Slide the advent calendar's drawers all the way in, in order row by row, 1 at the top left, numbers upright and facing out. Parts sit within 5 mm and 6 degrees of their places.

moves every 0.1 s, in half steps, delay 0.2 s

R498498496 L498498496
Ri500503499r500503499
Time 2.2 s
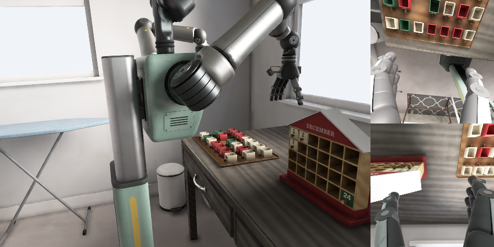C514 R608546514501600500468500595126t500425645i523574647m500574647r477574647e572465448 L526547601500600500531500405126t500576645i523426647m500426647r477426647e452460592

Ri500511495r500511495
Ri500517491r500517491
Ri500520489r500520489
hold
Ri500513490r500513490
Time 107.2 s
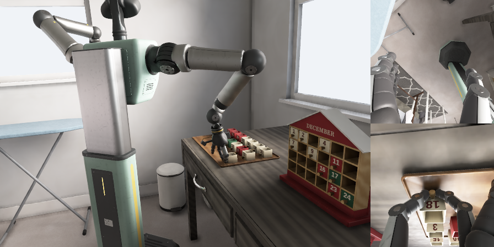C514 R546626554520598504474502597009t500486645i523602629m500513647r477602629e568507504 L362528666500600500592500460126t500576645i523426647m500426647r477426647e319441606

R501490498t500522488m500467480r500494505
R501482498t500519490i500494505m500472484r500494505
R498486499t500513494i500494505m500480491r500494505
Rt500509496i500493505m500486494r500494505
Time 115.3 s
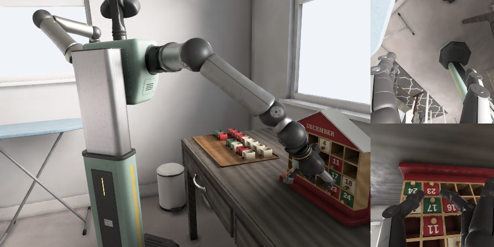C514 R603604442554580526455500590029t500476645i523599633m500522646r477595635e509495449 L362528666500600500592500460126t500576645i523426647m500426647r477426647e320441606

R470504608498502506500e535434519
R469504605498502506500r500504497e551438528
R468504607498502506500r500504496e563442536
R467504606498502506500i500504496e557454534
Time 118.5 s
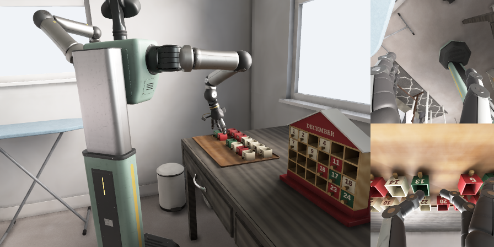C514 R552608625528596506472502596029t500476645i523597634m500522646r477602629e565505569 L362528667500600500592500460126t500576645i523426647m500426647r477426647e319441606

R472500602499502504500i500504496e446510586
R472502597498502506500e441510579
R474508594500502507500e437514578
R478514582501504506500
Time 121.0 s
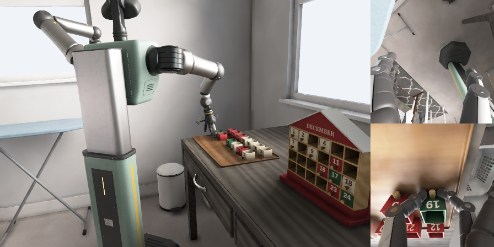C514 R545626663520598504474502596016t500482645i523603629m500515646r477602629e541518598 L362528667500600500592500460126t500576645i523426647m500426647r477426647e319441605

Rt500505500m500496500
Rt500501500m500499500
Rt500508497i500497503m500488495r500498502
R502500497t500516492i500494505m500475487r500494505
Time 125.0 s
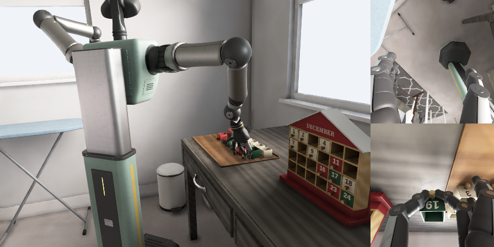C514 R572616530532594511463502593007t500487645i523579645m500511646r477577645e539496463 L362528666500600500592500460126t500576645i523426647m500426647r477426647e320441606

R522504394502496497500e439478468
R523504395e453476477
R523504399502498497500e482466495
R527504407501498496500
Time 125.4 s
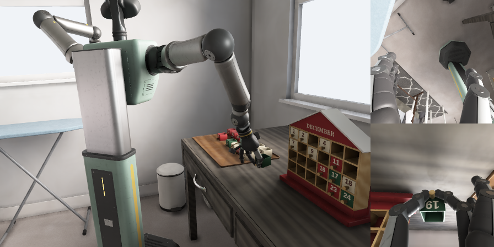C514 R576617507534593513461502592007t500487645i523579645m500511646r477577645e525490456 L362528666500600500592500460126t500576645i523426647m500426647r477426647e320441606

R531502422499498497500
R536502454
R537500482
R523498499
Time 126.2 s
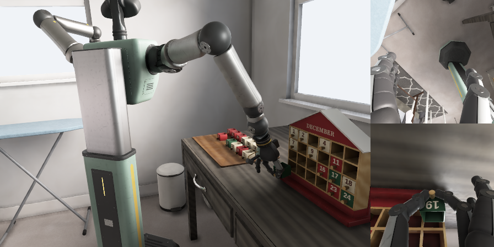C514 R587618487536592514459502591007t500487645i523579645m500511646r477577645e526487456 L363528666500600500592500460126t500576645i523426647m500426647r477426647e319441606

R500500500
R499500502
R497500501
R497500501
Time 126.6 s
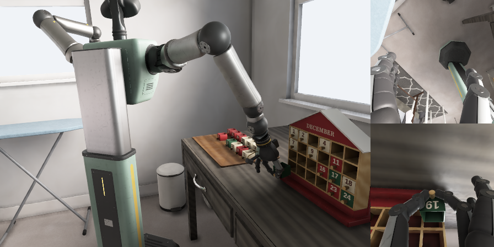C514 R587618488536592514459502591007t500487645i523579645m500511646r477577645e527487456 L362528666500600500592500460126t500576645i523426647m500426647r477426647e319441606

hold
hold
R505492503498500496500
R511486505497500493500
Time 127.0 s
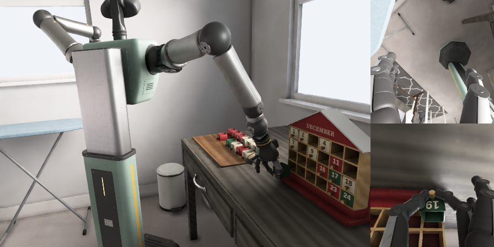C514 R587618488536592514459502591007t500487645i523579645m500511646r477577645e527487456 L362528666500600500592500460126t500576645i523426647m500426647r477426647e319441606

R514490505499500494500
R517496504
R518498505
R515500503
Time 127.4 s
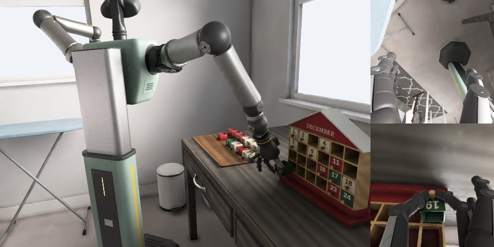C514 R590616489539591513459505591007t500487645i523579645m500511646r477577645e527487457 L362528666500600500592500460126t500576645i523426647m500426647r477426647e319441606

R509504497
R507508490
R506504495499500502500
R506498502499502504500
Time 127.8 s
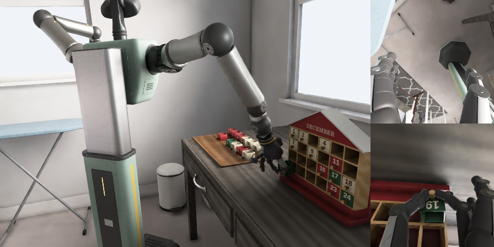C514 R593617488539591512460505591007t500487645i523579645m500511646r477577645e529488458 L363528666500600500592500460126t500576645i523426647m500426647r477426647e319441606

R510492510497510508500
R511488515494516513500
R514484519494518515500
R513486516494516515500
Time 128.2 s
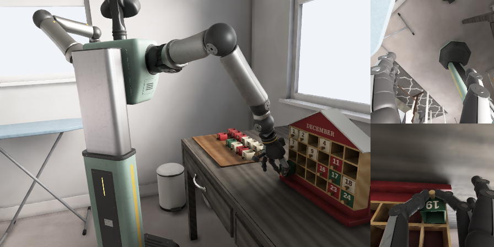C514 R595617490535593509464504593007t500487645i523579645m500511646r477577645e531488459 L362528666500600500592500460126t500576645i523426647m500426647r477426647e319441606

R508492510498510511500
hold
hold
R498496499
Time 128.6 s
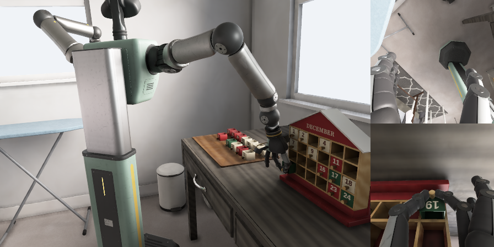C514 R597615492527596504472504596007t500487645i523579645m500511646r477577645e537487463 L363528666500600500592500460126t500576645i523426647m500426647r477426647e319441606

R500498500501498498500t500507497i500499500m500488495
R504498501504494491500t500502499m500496499
R509498501507490483500t500499500i500501500m500501500
R511500502510488478500i500501500e467510477
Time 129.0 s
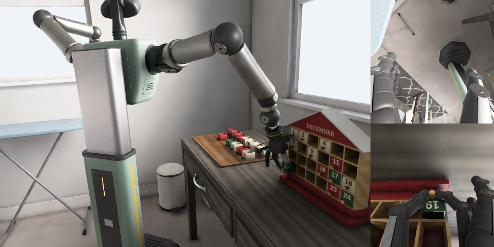C514 R598615492530595505470504595007t500486645i523578645m500511646r477577645e536487462 L363528666500600500592500460126t500576645i523426647m500426647r477426647e319441606

R512500503514486476500t500499500m500501500e462516474
R512500503515484474500t500499500e464522475
R513500502514484473500t500497500i500503499m500503500r500503499e469524479
R511500502513486475500t500495500m500504500e468528480
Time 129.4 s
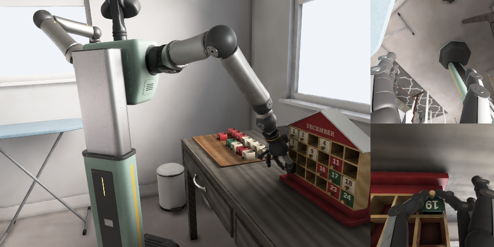C514 R601615494544588518461501592011t500485645i523579645m500513647r477577645e530490458 L362528666500600500592500460126t500576645i523426647m500426647r477426647e320441606

R506500502510488478500t500496500
R503500499507492486500t500498500i500503498r500504498
Ri500510494r500512494
Ri500512493r500513493
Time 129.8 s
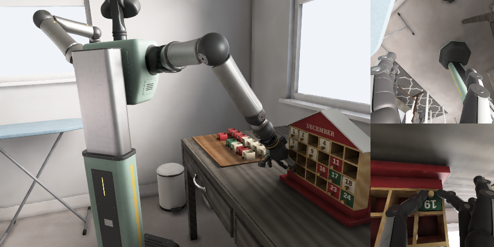C514 R603615494555578529453500589018t500481645i523582643m500517647r477580644e524496454 L362528666500600500592500460126t500576645i523426647m500426647r477426647e320441606

R500498500i500510494r500511494
hold
Rt500499500
R500498500r500502498
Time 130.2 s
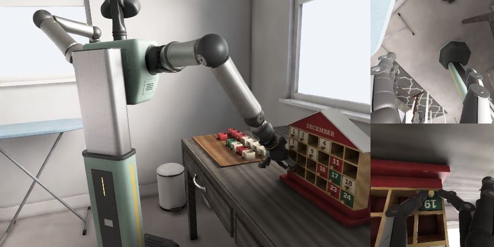C514 R603615494555578529453500588018t500481645i523593637m500517647r477593637e524496454 L362528666500600500592500460126t500576645i523426647m500426647r477426647e320441606

R503498499r500502498
hold
Rr500501499
Rr500502498
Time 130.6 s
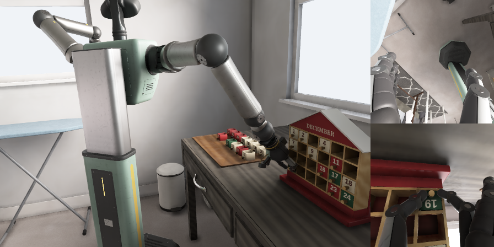C514 R603615494555578529453500589018t500482644i523594636m500517647r477592638e524496454 L362528666500600500592500460126t500576645i523426647m500426647r477426647e320441606

hold
R487498498t500495501i500504497m500503500r500505496
R460498495t500492501i500506495m500505500r500506495
R438498509499502502500t500494501i500507494r500507495
R432496539498502503500t500497500r500513489
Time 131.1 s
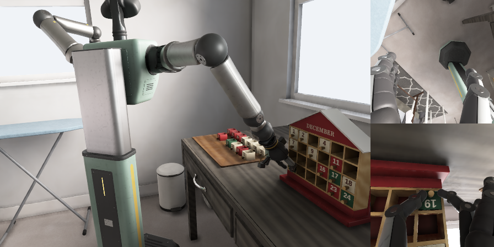C514 R599615494555578529454500589023t500479645i523597634m500519647r477591639e522495453 L363528666500600500592500460126t500576645i523426647m500426647r477426647e320441606

R438496569497502505500i500504497r500512490e519480511
R451498590495504507500m500501500r500508493e544482520
R463498601497504508500e544500520
R466496603498502506500e540516520
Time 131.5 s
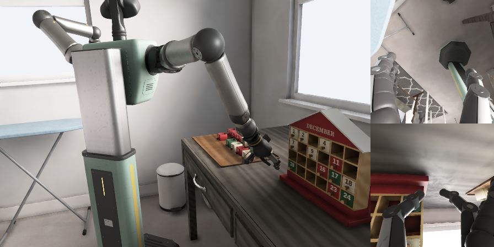C514 R586614507553581526456501590029t500476645i523602629m500522647r477601631e524491455 L362528666500600500592500460126t500576645i523426647m500426647r477426647e320441606

R469496602495502507500e547518523
R469494602496504509500e560524536
R470494603495506511500e572526547
R473496603495506511500e580528560
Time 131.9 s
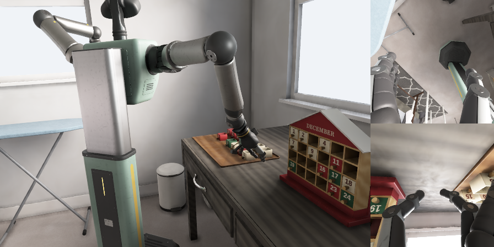C514 R579613529549584522458501591029t500476645i523603629m500522647r477601631e535495461 L362528666500600500592500460126t500576645i523426647m500426647r477426647e320441606

R473494603496504509500e594514586
R472496605497504508500
R470496603497504508500
R472494602497506508500
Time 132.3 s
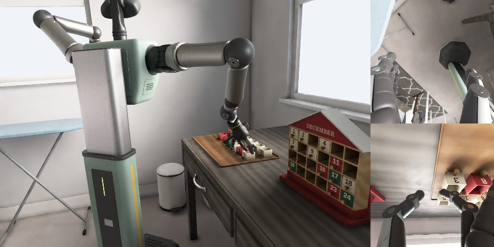C514 R573612552544588518461501592029t500476645i523603629m500522647r477601631e554499478 L363528666500600500592500460126t500576645i523426647m500426647r477426647e319441606

R472492602496506509500
R473494600496506509500
R473494600494506508500
R472494602495506507500
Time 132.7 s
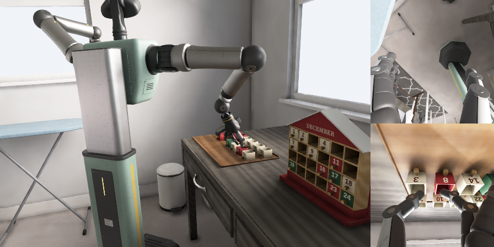C514 R567611574539591514464501593029t500476645i523603629m500522647r477601631e569505507 L363528666500600500592500460126t500576645i523426647m500426647r477426647e319441606

R470494601497506508500
R470494601496504509500e503498630
R470494601496504509500e492490628
R472494602497504508500e487488617
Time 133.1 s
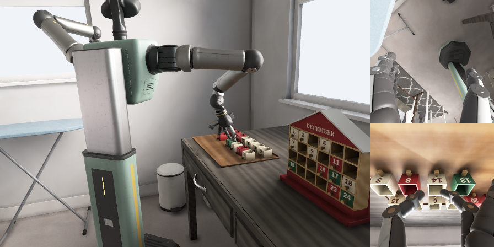C514 R560610596533594510467502594029t500476645i523603629m500522647r477601631e573506537 L363528666500600500592500460126t500576645i523426647m500426647r477426647e319441606

R472494602497504508500e480494607
R472494602499504509500e471500599
R471496599499504509500
R472496597499504509500
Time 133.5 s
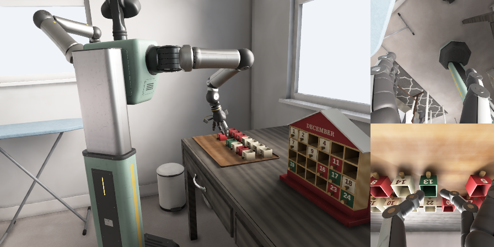C514 R554609619528596507470502595029t500476645i523603629m500522647r477601631e568504562 L362528667500600500592500460126t500576645i523426647m500426647r477426647e319441605

R473498593497504508500
R475502590499504509500
R481516570500504507500
R490532536
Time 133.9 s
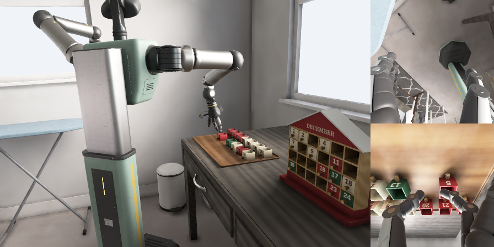C514 R548609641522598504473502596029t500476645i523603629m500522647r477601631e560506579 L362528667500600500592500460126t500576645i523426647m500426647r477426647e319441605

R497534512
R500516500
hold
hold
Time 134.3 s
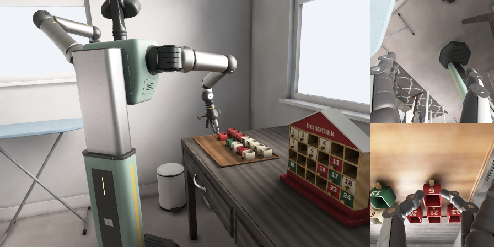C514 R546615646521598503474502596029t500476645i523603629m500522647r477601631e556510584 L362528667500600500592500460126t500576645i523426647m500426647r477426647e319441605

hold
hold
hold
hold
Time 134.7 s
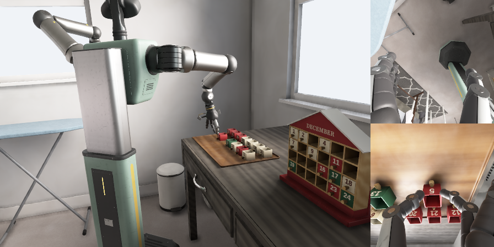C514 R546615646521598504474502596029t500476645i523603629m500522647r477601631e556510584 L362528667500600500592500460126t500576645i523426647m500426647r477426647e319441605

R501498496
hold
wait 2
R507528497t500504500m500496500r500502498
R514556497t500505500m500494500e488526511
